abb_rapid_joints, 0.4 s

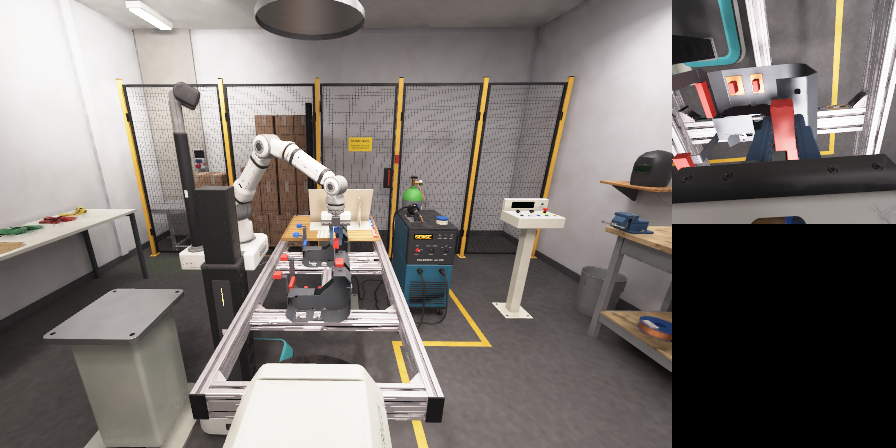R joints 122 34 83 0 62 58, -259 -513 242, -1 0 -100, 1 -100 0, 22. Torso joints 605. Base. Camera -1298 -544 638, 95 3 -30, 3 -100 0
MoveAbsJ [121.7,34.2,83.0,-0.4,62.3,57.9], vmax, fine, tool0;
g_MoveTo 22.2;
Set_torso [605.2];
Set_base [0.0,0.0,0.0];

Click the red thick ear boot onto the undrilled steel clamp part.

MoveAbsJ [121.8,34.7,83.7,-0.4,61.1,57.9], vmax, fine, tool0;
g_MoveTo 0.0;
Set_base [0.0,-0.1,0.0];
